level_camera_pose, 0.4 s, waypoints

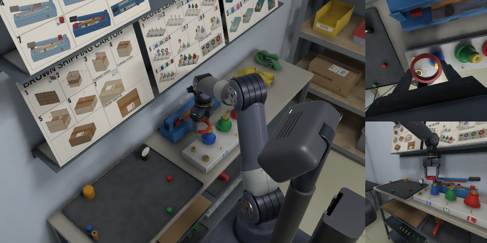R 82 1114 1086, -1 100 0, 60 1 80, 74. Base. Camera 2114, 0 71 70, 100 0 0
R520778521499600500560501580074 B500500500

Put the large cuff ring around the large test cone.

R548776545500600500563500577065
